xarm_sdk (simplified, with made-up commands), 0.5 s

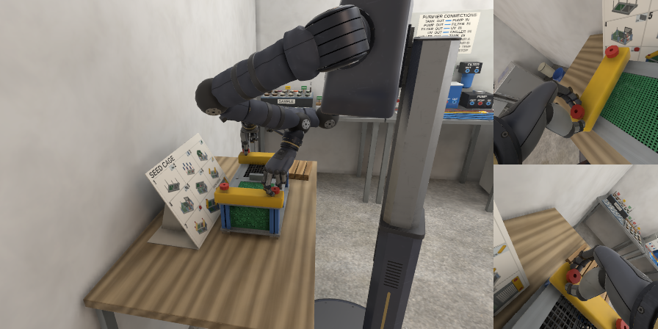R 515 -213 182, 0 0 -100, 50 -87 0, 31, tips 16 23 125, 24 68 126, 6 70 126, -10 42 56, -22 42 51. L 264 70 183, 1 0 -100, -27 -96 0, 31, tips 13 -22 124, 24 -67 126, 6 -68 126, -10 -42 56, -22 -41 51. Base. Camera -70 875 647, 43 -81 -40, -89 -46 -3
right.set_servo_cartesian([514.6, -213.4, 181.5, -179.9, -0.1, 29.8])
right.set_gripper_position(272)
right.move_thumb(16.4, 23.3, 124.7)
right.move_index(24.1, 68.3, 125.6)
right.move_middle(6.5, 69.6, 125.8)
right.move_ring(-10.0, 42.4, 56.3)
right.move_little(-21.7, 41.6, 51.2)
left.set_servo_cartesian([263.7, 70.2, 183.2, 179.9, -0.4, -15.6])
left.set_gripper_position(274)
left.move_thumb(12.9, -21.6, 124.1)
left.move_index(24.1, -67.1, 125.8)
left.move_middle(5.8, -67.9, 126.1)
left.move_ring(-9.9, -42.4, 55.9)
left.move_little(-21.9, -41.5, 51.0)
base.move(0.0, 0.0, 0.0)

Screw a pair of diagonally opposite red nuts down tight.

right.set_servo_cartesian([514.4, -213.8, 181.9, -179.8, -0.1, 89.8])
right.set_gripper_position(334)
right.move_thumb(14.9, 20.2, 124.6)
right.move_index(24.1, 72.2, 125.6)
right.move_middle(6.4, 73.1, 125.7)
right.move_ring(-9.9, 40.1, 64.7)
right.move_little(-21.3, 39.5, 58.1)
left.set_servo_cartesian([262.5, 70.1, 182.4, 179.7, -0.4, 31.7])
left.set_gripper_position(339)
left.move_thumb(14.2, -20.6, 124.1)
left.move_index(24.1, -73.3, 125.3)
left.move_middle(5.8, -74.5, 125.1)
left.move_ring(-9.8, -40.6, 61.8)
left.move_little(-21.4, -39.6, 56.5)
